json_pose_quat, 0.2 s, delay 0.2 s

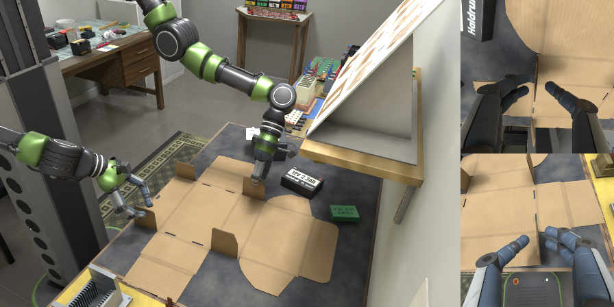R 371 -123 74, 67 3 -74, 1 -100 -3, 25, tips 0 -21 145, 12 21 147, -12 20 146. L 609 110 84, -12 -4 -99, 1 -100 4, 24, tips 0 21 146, 12 -20 146, -12 -20 147. Base. Camera 814 -631 691, -30 77 -57, 92 39 3
{"right": {"position": [0.371, -0.123, 0.074], "rotation": [0.014, -0.934, 0.000, -0.358], "gripper": 0.025, "thumb": [0.000, -0.021, 0.145], "index": [0.012, 0.021, 0.147], "middle": [-0.012, 0.020, 0.146]}, "left": {"position": [0.609, 0.110, 0.084], "rotation": [0.018, 0.998, 0.003, -0.058], "gripper": 0.024, "thumb": [0.000, 0.021, 0.146], "index": [0.012, -0.020, 0.146], "middle": [-0.012, -0.020, 0.147]}, "base": [0.000, 0.000, 0.000]}

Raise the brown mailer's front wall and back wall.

{"right": {"position": [0.371, -0.124, 0.057], "thumb": [0.000, -0.021, 0.146], "middle": [-0.012, 0.021, 0.147]}, "left": {"position": [0.609, 0.111, 0.068], "rotation": [0.022, 0.997, 0.003, -0.069], "thumb": [0.000, 0.022, 0.145], "index": [0.012, -0.021, 0.147]}}
